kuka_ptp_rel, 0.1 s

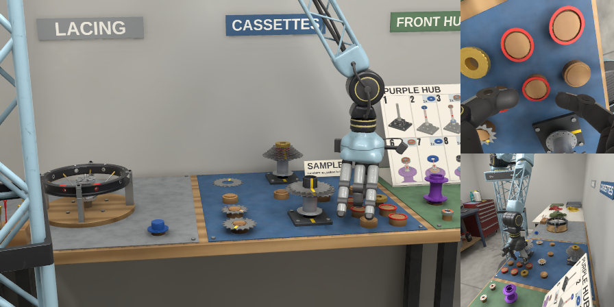R joints -41 86 -28 82 67 30 102, 690 244 37, 0 0 -100, -60 -80 0, 47, tips 0 -36 158, 30 125 157, 0 34 160, -30 125 157. Torso joints 926. Base. Camera -48 -920 489, 32 92 -24, 94 -33 -2

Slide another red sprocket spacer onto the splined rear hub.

PTP_REL {A1 0.06, A2 0.28, A3 0.16, A4 -0.21, A5 0.07, A6 -0.18, A7 -0.01}
GRIP(47.4)
SET_index({index_x 0.0, index_y 0.3, index_z -1.1})
